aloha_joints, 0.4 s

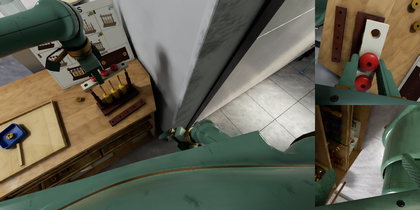R joints -15 29 -27 115 60 -69 85, 238 -107 676, 9 56 -82, -63 -61 -48, 110. L joints 93 30 -92 96 118 -104 34, 496 120 930, 0 0 -100, 91 41 0, 29. Torso joints 308. Camera 139 -16 1323, 44 -11 -89, -25 -97 0
[1.624, 0.526, -1.600, 1.684, 2.055, -1.815, 0.588, 0.26, -0.257, 0.501, -0.474, 2.014, 1.051, -1.213, 1.481, 1.00, 0.308]

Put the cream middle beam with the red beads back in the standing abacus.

[1.580, 0.518, -1.606, 1.677, 2.001, -1.783, 0.578, 0.18, -0.257, 0.501, -0.474, 2.014, 1.051, -1.212, 1.481, 1.00, 0.308]
